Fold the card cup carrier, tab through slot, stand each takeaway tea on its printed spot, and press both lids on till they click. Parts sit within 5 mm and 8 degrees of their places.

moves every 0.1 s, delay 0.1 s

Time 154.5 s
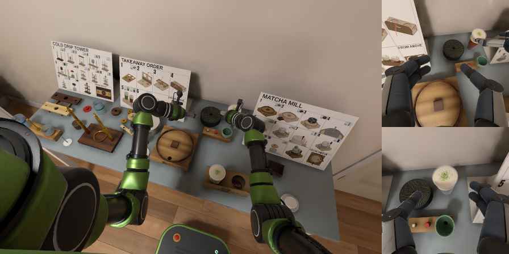C556 R554689397521568570596500471091t500445645i512554647m488554647e556648266 L493668387539567563585500447057t500538645i512463647m488464647e451655278

R508523524501500500500
R508523523
R507519519
R506517517
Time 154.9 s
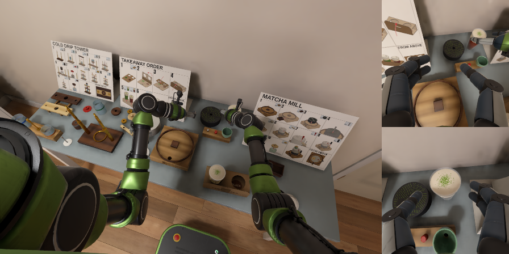C556 R556697405521567571596500471091t500445645i512554647m488554647e557644275 L493668386539567563585500447057t500538645i512463647m488464647e451655278

R506517517
R505516517
R504512512
hold
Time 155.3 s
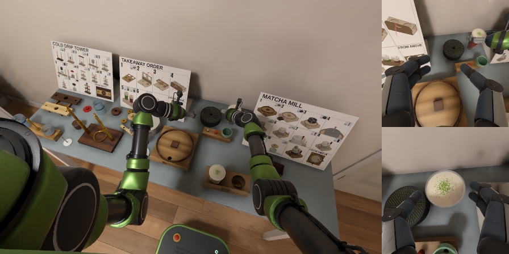C556 R558702410521567571596500471091t500445645i512554647m488554647e558638283 L493668386539567563585500447057t500538645i512463647m488464647e451655278

hold
Rt500504500i500497500m500496500
Rt500505500i500496500m500495500
Rt500505500
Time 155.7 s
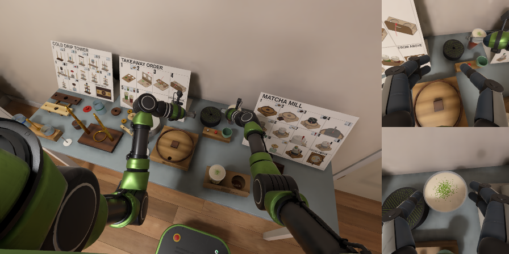C556 R558703411522567571596500471086t500448645i512552647m488551647e558637284 L493668386539567563585500447057t500538645i512463647m488464647e451655278

Rt500505500i500496500m500495500
Rt500505500i500496500m500495500
Rt500505500i500496500m500495500
Rt500505500i500496500m500495500
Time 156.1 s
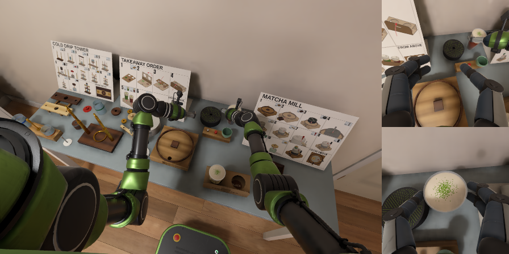C556 R558703411521567571596500471076t500454645i512548647m488546647e558637284 L493668386539567563585500447057t500538645i512463647m488464647e451655278

Rt500505500i500496500m500495500
Rt500505500i500496500m500495500
Rt500505500i500496500m500495500
Rt500505500i500496500m500495500
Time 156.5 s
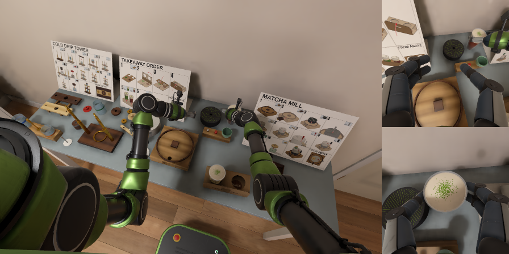C556 R558703411521567571596500471066t500459645i512543647m488540647e558637284 L493668386539567563585500447057t500538645i512463647m488464647e451655278

Rt500499500i500495500m500495500
Rt500499500i500495500m500500499
Rt500504500i500498500m500498500
Rt500514498i500494499m500493499
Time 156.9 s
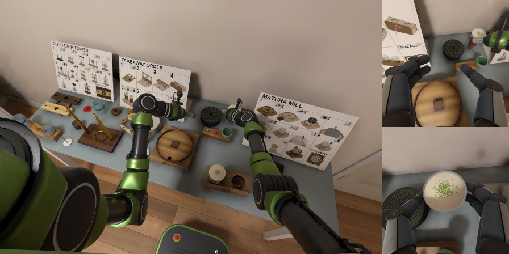C556 R558703411522567571596500471064t500458646i512541647m488539646e558637284 L493668386539567563585500447057t500538645i512463647m488464647e451655278

Rt500521496i500488498m500486498
Rt500522496i500485498m500484498
Ri500483497m500482497
Rt500520496
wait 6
R500497499
hold
hold
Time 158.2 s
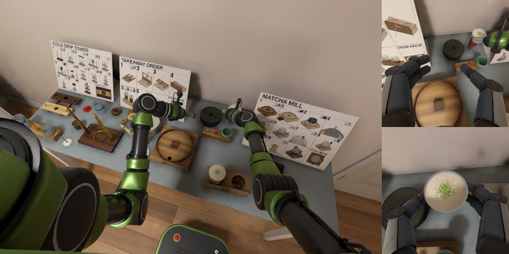C556 R558703411521567571596500471060t500462645i512541647m488539646e558637284 L493668386539567563585500447057t500538645i512463647m488464647e451655278

hold
R500481499
R500464498
R500448495500499500500
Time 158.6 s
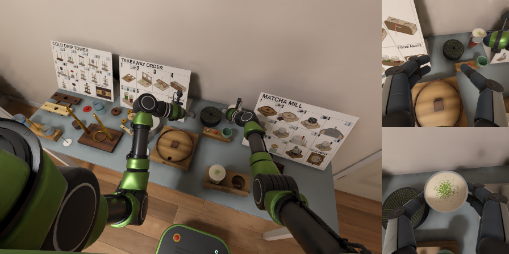C556 R558701411521567571596500471060t500462645i512541647m488539646e558638282 L493668386539567563585500447057t500538645i512463647m488464647e451655278

R499441490500498500500
R498439480500496500500
R497438470500493500500
R495443457500489500500
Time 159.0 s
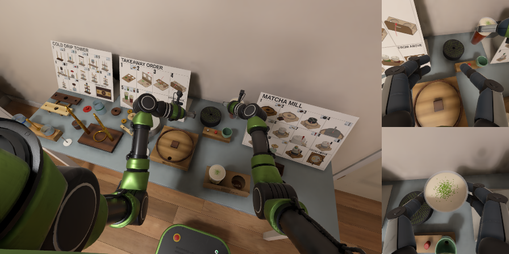C556 R557683408519567571597500474060t500462645i512541647m488539646e558643275 L493668386539567563585500447057t500538645i512463647m488464647e451655278

R494450447500486500500
R492462438500484500500
R490472432500482500500
R490482428500481500500
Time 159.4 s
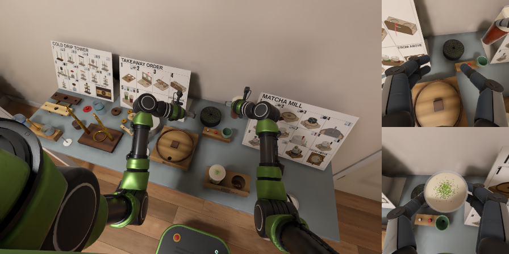C556 R555668392509567573599500488060t500462645i512541647m488539646e559650263 L493668386539567563585500447057t500538645i512463647m488464647e451655278

R489489426500480500500
R489494425500480500500
R488497425500480500500
R488497426500480500500
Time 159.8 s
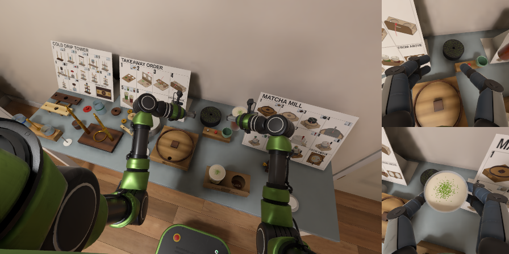C556 R551665369494567574600500509060t500462645i512541647m488539646e559655247 L493668387539567563585500447057t500538645i512463647m488464647e451655278

R488496426500480500500
R488494426500480500500
R489492430499480501500
R492493448499485501500
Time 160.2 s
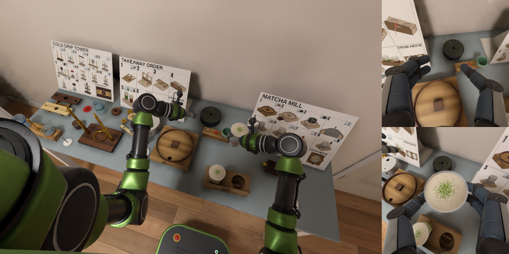C556 R547663344477567570595499532060t500462645i512541647m488539646e556657232 L493668387539567563585500447057t500538645i512463647m488464647e451655278

R495495470
hold
hold
hold
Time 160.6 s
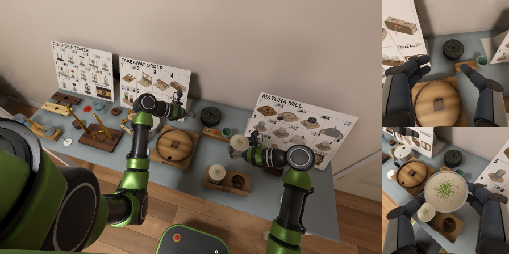C556 R546662337471568568592500539060t500462645i512541647m488539646e556657229 L493668387539567563585500447057t500538645i512463647m488464647e451655279

hold
hold
hold
hold
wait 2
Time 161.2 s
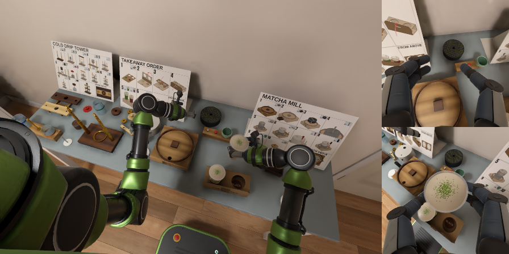C556 R546662337471568567592501539060t500462645i512541647m488539646e556657229 L493668387539567563585500447057t500538645i512463647m488464647e451655278

B497497500
B488490500
R500499497 B475480500
R502498494501500500500 B465471500
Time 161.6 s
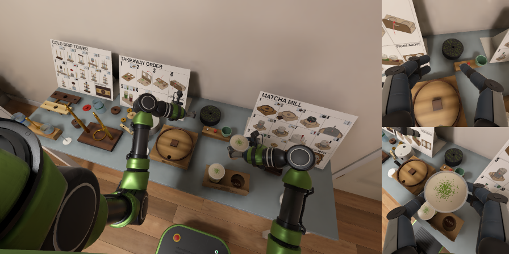C556 R546663335471568567592501539060t500462645i512541647m488539646e557657225 L494669385540567562585499447057t500538645i512463647m488464647e452655275

B459466501
B459467501
B464472500
B476480500
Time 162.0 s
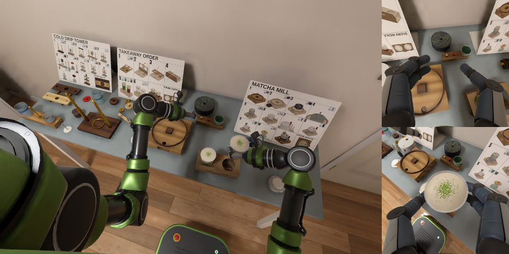C556 R545662338471567568592500539060t500462645i512541647m488539646e554657231 L493667388539567563585501447057t500538645i512463647m488464647e449655281

B489490500
hold
hold
hold
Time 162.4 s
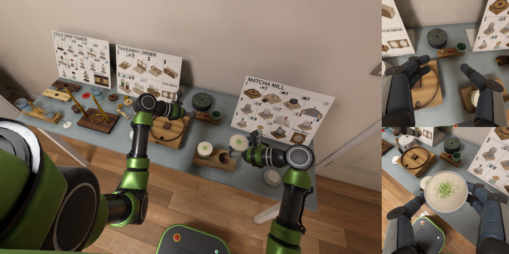C556 R545663337471568568592500539060t500462645i512541647m488539646e556657229 L493668387539567563585500447057t500538645i512463647m488464647e451655278

hold
hold
hold
R500499499
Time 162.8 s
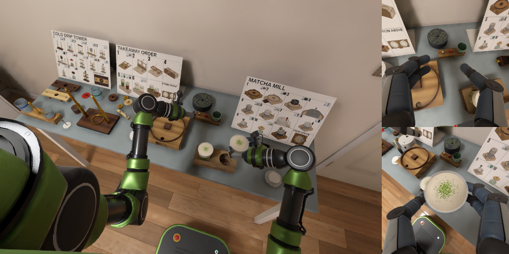C556 R545662337471568568592500539060t500462645i512541647m488539646e555657229 L493668387539567563585500447057t500538645i512463647m488464647e450655279

hold
hold
hold
hold
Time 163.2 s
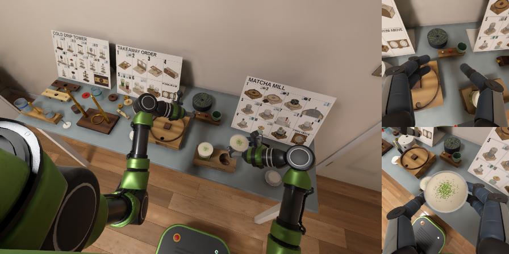C556 R546663337471568568592500539060t500462645i512541647m488539646e556657228 L494668387539567563585500447057t500538645i512463647m488464647e451655278

hold
hold
R496516506
R492532514
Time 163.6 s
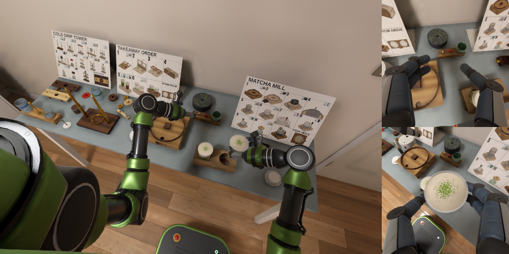C556 R545663337471568568592500539060t500462645i512541647m488539646e555657229 L493668387539567563585500447057t500538645i512463647m488464647e451655279

R489545517
R490548516501500500500
R493545511
R496542505
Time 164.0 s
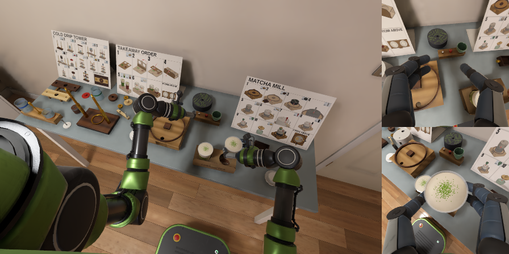C556 R542678342471567568592500539060t500462645i512541647m488539646e555657229 L493668387539567563585500447057t500538645i512463647m488464647e451655278

R498539501
R499537499
R500536499
R500535499
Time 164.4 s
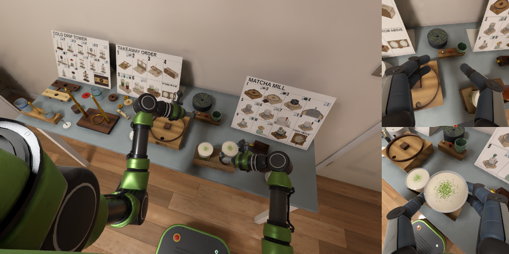C556 R542690343471567568592500539060t500462645i512541647m488539646e555657228 L493668387539567563585500447057t500538645i512463647m488464647e451655278

R500531499
R500526498
R500520498
R500516498
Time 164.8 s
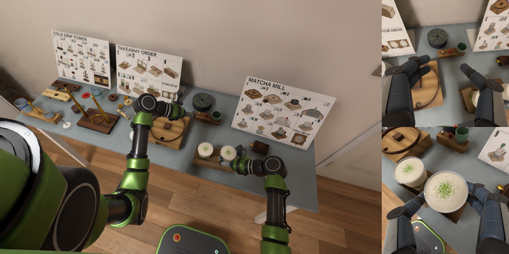C556 R542701343471567568592500539060t500462645i512541647m488539646e555657228 L493668387539567563585500447057t500538645i512463647m488464647e451655278

hold
R500505499t500515497i500487498m500487498
Rt500505500i500496500m500495500
Rt500499500i500501500m500501500
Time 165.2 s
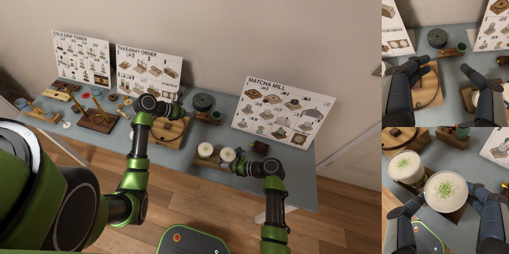C556 R542702343471567568592500539061t500462645i512541647m488539646e555657228 L493668387539567563585500447057t500538645i512463647m488464647e451655278

Rt500498500i500502500m500502500
Rt500497500i500503500m500503500
Rt500496500i500504500m500504500
Rt500488500i500510500m500510500
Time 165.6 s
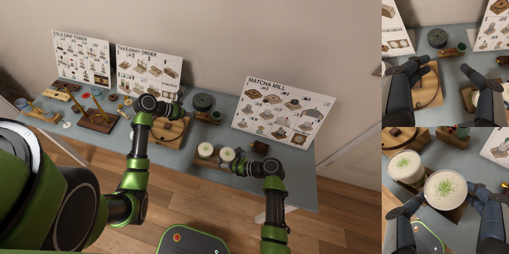C556 R542703343471567568592500539067t500458645i512544647m488542646e555657228 L494668387539567563585500447057t500538645i512463647m488464647e451655278

Ri500507500
hold
Rt500497500
hold
hold
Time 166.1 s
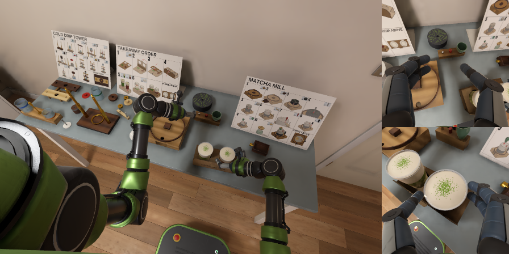C556 R542703343471567568592500539086t500448645i512551647m488550646e555657228 L494668387539567563585500447057t500538645i512463647m488464647e451655278

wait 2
R505488488 L479507499494491501500
R511476477500501500500t500505500i500496500m500495500 L459514500487481502500
R520467471498504500500t500513500i500488500m500488500 L441519500482473502500
R528465474495508499500m500488500 L433520500481469501500
R541470489488516499500t500501500i500499500m500499500 L431519500480468500500
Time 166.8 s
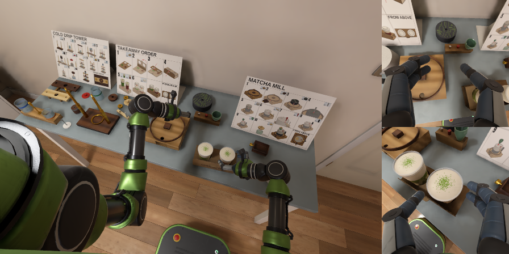C556 R547694336473568568593501536067t500457645i512542647m488542646e553657222 L478673387524577559595495468057t500538645i512463647m488464647e449656277

R552477504482524499500t500506500i500495500m500495500 L430519501480467500500
R559484508478530500500t500504500 L430518502480466499500
R561489501477534501500t500507500 L430518502480466498500
R556493485477535502500t500514498i500489499m500489499 L430519501480465497500
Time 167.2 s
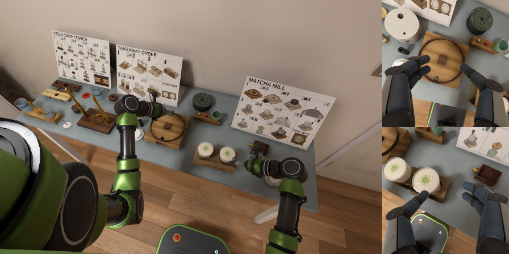C556 R562689337489580559599505513060t500461645i512539647m488538646e555657227 L459679388508588548600491501057t500538645i512463647m488463647e447655279

R550496471478536503500t500500501i500499500m500499500 L430520501480465497500
R544499463478536505500t500497500 L431523500479465496500
R541502461479536506500 L434527501477466495500
R541508466479536507500t500497500 L438533502475467494500
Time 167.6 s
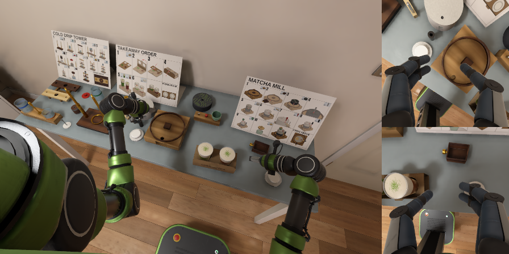C556 R578688329504592539596507473055t500464646i512536647m488535646e555657227 L436686388498596528591491539058t500538645i512463647m488463647e442653285

R542513475478535508500 L446534503475470494500
R542520489476534510500m500501500 L462526502481478495500
R539524502475530511500 L479514500
R529519506481522508500
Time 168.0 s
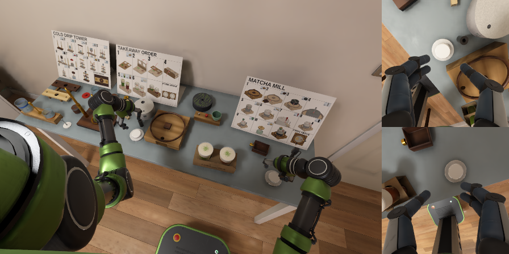C556 R592693321505599513578504438057t500462646i512537647m488536646e559657233 L421696388500600502575498566057t500538645i512463647m488463647e436649295

hold
hold
hold
hold
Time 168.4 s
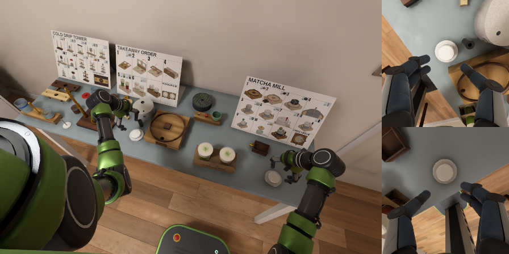C556 R597697322500600500568500427058t500462646i512537647m488537646e562656238 L419697388500600500573500568057t500538645i512463647m488463647e436649295

hold
hold
hold
R501500500
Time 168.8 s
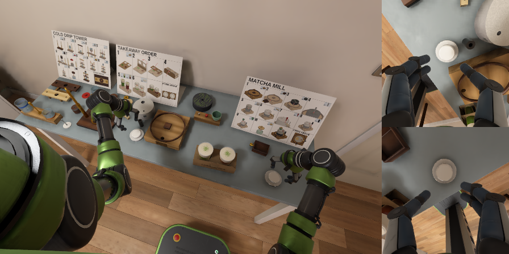C556 R597697322500600500568499427058t500462646i512537647m488537646e563656238 L419697388500600500573500568057t500538645i512463647m488463647e436649295

hold
hold
hold
L503519499
L506537499
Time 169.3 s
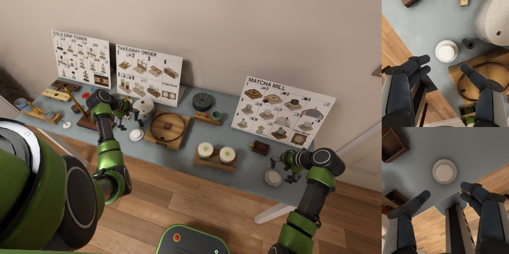C556 R597697322501600500568499427058t500462646i512537647m488537646e563656238 L419698388500600500573500568058t500538645i512463647m488463647e436649295

L508549498
R500500499 L507548498
L505540498
L503533498
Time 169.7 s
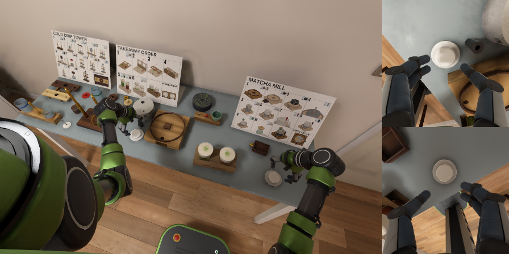C556 R597697322501600500568499427058t500462646i512537647m488537646e563656238 L422714388500600500573500568057t500538645i512463647m488463647e437649294

L502527498
L501524499
L501517499
hold
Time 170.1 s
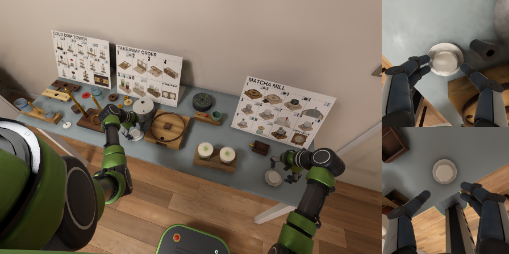C556 R597697322501600500568499427058t500462646i512537647m488537646e563656238 L422721388500600500573500568058t500538645i512463646m488463646e437649295

hold
L500503498500500500500
Li500501500
hold
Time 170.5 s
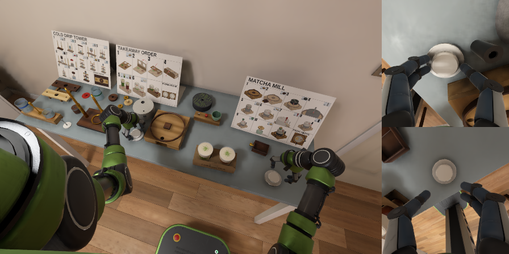C556 R597697323500600500568500427058t500462646i512537647m488537646e562656238 L422721388499600500573501568057t500538645i512463646m488464646e436649296

hold
L500500499i500500501m500499501
L500498499t500496501i500504501m500504501
Lt500495500i500505500m500505500
Lt500495500i500505500m500505500
Lt500500499i500505500m500505500
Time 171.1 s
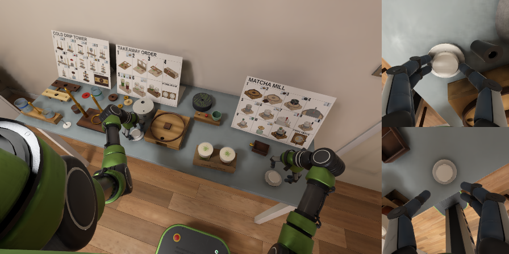C556 R597697322501600500568499427058t500462646i512537647m488537646e563656238 L422721388500600500573500568050t500534646i512467647m488467647e437649295

Lt500501500i500505500m500505500
Li500505500m500505500
Li500505500m500505500
Li500501500m500501500
